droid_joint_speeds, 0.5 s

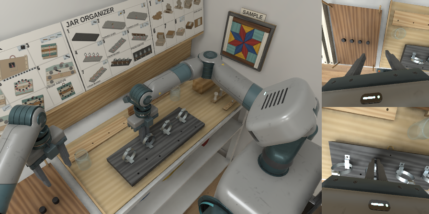R joints 92 19 -92 105 -89 88 -94, 548 -11 57, 0 0 -100, 0 -100 0, 8. L joints 101 57 -84 106 100 -103 65, 564 356 185, 0 0 -100, 26 -97 0, 77. Torso joints 617. Base. Camera 13 413 887, 52 -51 -68, -70 -71 0

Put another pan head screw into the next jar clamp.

[0.01, -0.01, 0.00, -0.01, 0.01, 0.01, 0.00, 0.85, 0.00, 0.00, 0.00, 0.00, 0.00, 0.00, 0.00, 0.40, 0.000, 0.000, 0.000, 0.000]
